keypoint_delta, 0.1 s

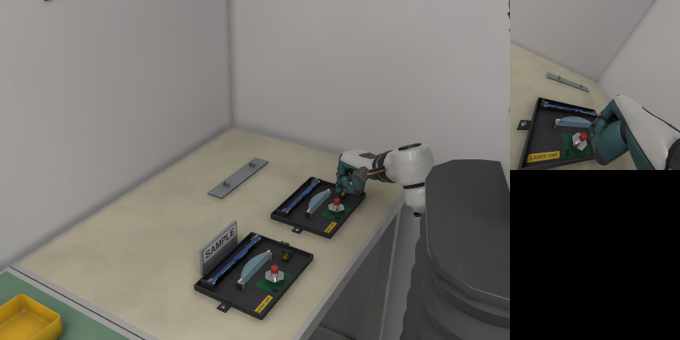R 187 609 1011, -26 92 30, -43 -39 81, 0, tips 23 46 82, 17 50 125, 6 43 77, -10 40 67, -22 39 61. Base. Camera 1477, -1 48 88, 100 1 0

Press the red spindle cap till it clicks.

R499502500t498499500i500499500m500500498r500500499l500500498 B500500500
